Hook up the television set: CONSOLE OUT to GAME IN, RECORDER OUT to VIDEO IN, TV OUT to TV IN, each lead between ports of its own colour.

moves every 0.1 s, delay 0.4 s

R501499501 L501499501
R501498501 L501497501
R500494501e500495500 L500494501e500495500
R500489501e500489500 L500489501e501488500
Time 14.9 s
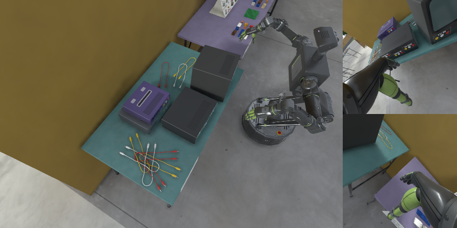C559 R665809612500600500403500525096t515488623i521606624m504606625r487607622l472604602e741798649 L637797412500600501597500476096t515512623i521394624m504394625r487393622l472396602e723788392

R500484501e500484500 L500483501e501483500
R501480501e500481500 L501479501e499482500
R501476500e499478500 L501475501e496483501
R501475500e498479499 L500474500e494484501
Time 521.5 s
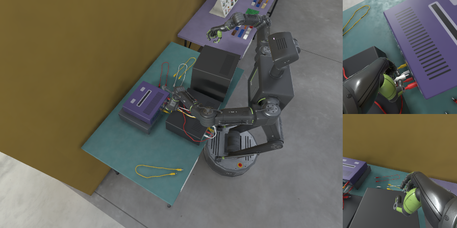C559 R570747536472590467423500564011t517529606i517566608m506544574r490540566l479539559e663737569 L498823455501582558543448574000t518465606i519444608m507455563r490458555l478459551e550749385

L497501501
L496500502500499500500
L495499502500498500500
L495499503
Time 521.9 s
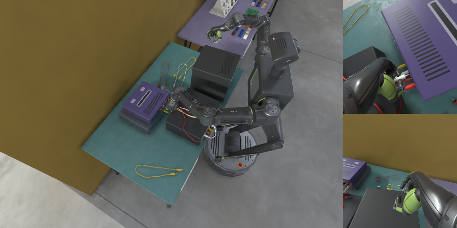C559 R570747536472590467424500564011t517529606i517566608m506544574r490540566l479539559e663737569 L496824456501582558542447574000t518465606i519444608m507455563r490458555l478459551e550750387

L497499502500499500500
hold
hold
L496499502500498499500
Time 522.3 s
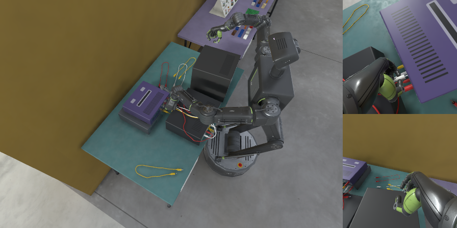C559 R570747536472590467423500564011t517529606i517566608m506544574r490540566l479539559e663737569 L495824457501582557540447575000t516465606i519444608m507455563r490457556l478459551e551751390

L494499503499495497500
L493498505498494497500
L493498505498494497500
L492498505499494497500
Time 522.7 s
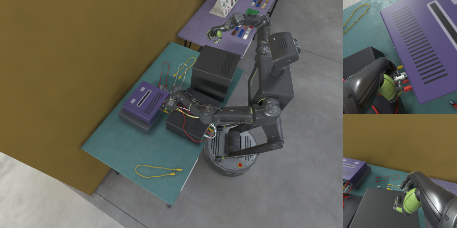C559 R570747536472590467423500564011t517529606i517566608m506544574r490540566l479539559e663737569 L494824457500582557539447575000t515465606i519444608m507455563r490457556l478459551e551751392

L491498506499494497500
L490498506499495498500
L491499505499496498500
hold
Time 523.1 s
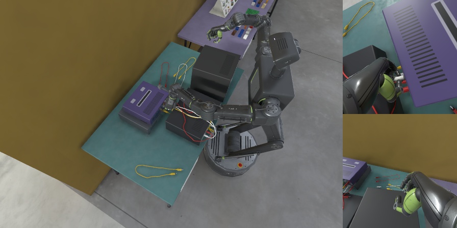C559 R570747536472590467423500564011t517529606i517566608m506544574r490540566l479539559e663737569 L493824458500584555529448580000t513464605i519444608m507455563r490457556l478459551e552752399

hold
L494499502500500500500
hold
hold
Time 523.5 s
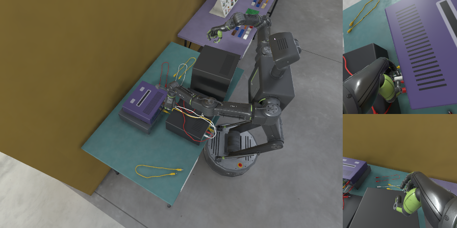C559 R570747536472590467424500564011t517529606i517566608m506544574r490540566l479539559e663737569 L492824459499585553522449583000t510463605i519444608m507455563r490457556l478459551e554753406

L498499500501504503500
L502498497503508505500
L507497493504511506500
L513495489504512507500
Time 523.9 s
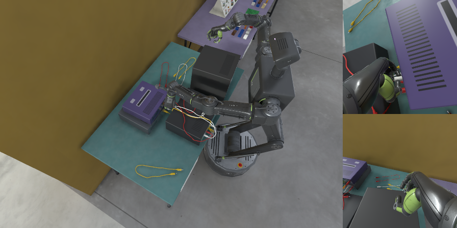C559 R570747535472590467423500564011t517529606i517566608m506544574r490540566l479539559e663737569 L492824459499585553521449583000t510463605i519444608m507455563r490457556l478459551e554753406

L519490487503509505500
L520485488502505502500
L519488489501503501500
L517494490501501500500t505486492i503515491
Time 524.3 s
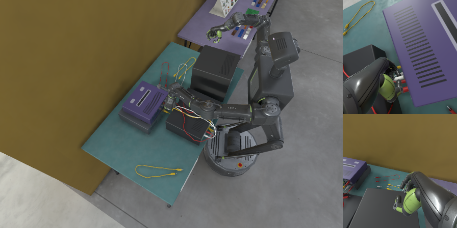C559 R569748536473590467424500564011t517529606i517566608m506544574r490540566l479539559e663737569 L493824459499583556533448579000t514464606i519444608m507455563r490457556l478459551e551751395

L514497491t504490495i502511494m500499499r500499499l500499499
L511498493t504492496i502509495
L506499495
L503499497
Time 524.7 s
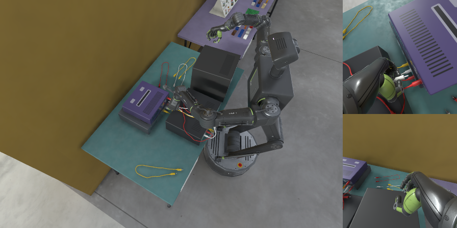C559 R570747536472590467423500564011t517529606i517566608m506544574r490540566l479539559e663737569 L501820454500581558542447574000t514464606i519444608m507455563r490457556l478459551e550748381

hold
hold
hold
L496499502499499499500
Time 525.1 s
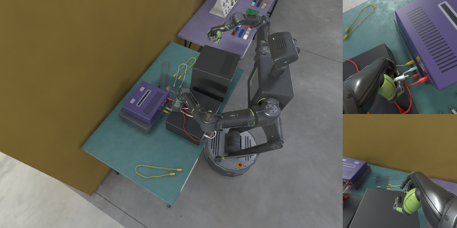C559 R569747536473590467423500564011t517529606i517566608m506544574r490540566l479539559e663737569 L505819451500581559542447573001t515465606i520444608m507454562r490457555l478458550e550747376

L492499505498499498500
L488500508498498497500
L486502509498497496500
L487504509498497496500
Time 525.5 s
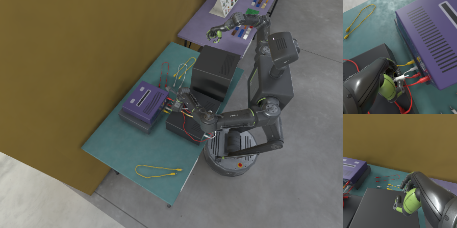C559 R570747536472590467423500564011t517529606i517566608m506544574r490540566l479539559e663737569 L504819451501581558541447574001t516465606i520444609m507454562r490456555l478458550e550747377

L489505507499498497500
L492506504499498498500
L496506501
L499504499
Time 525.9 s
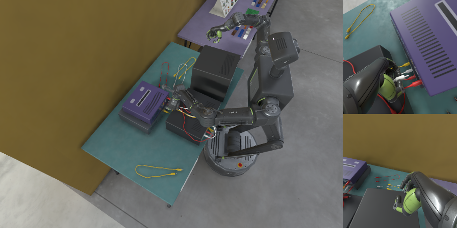C559 R569748536472590467424500564011t517529606i517566608m506544574r490540566l479539559e663737569 L499821455503583555536447577001t516465606i520444609m507454562r490456555l478458550e550749387

L501501499
hold
hold
L498499501
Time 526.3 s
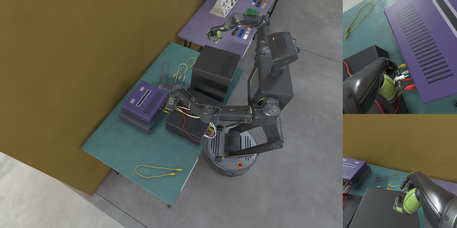C559 R569747536473590467424500564011t517529606i517566608m506544574r490540566l479539559e663737569 L496823457504584554533447578001t516465606i520444609m507454562r490456555l478458550e551751392

L495498502
L495498502500500499500
L496499502
L496499502500499500500
L496498501500498500500t503490496i500510494m500501501r500500501l501501501
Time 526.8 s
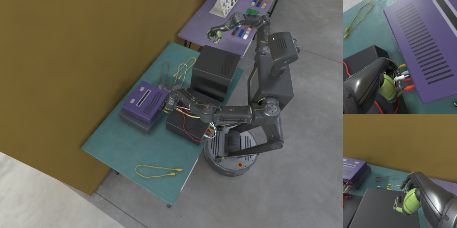C559 R569747536472590467423500564011t517529606i517566608m506544574r490540566l479539559e663737569 L496823457504584554533448578001t516465606i520444609m507454562r490456555l478458550e551752393

Lt504488495i501512493
Lt505487493i502514491
L499499500500500500500t505485492i503515490
Lt506483491i504516489
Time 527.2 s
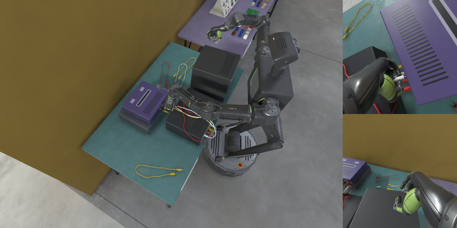C559 R570747536472590467424500564011t517529606i517566608m506544574r490540566l479539559e663737569 L494823458505584554532447579001t515465606i520444608m507454562r490456555l478458550e552752397

Lt506481490i504518488
L498498500500499500500
L496498501499497499500
L495498502498496498500
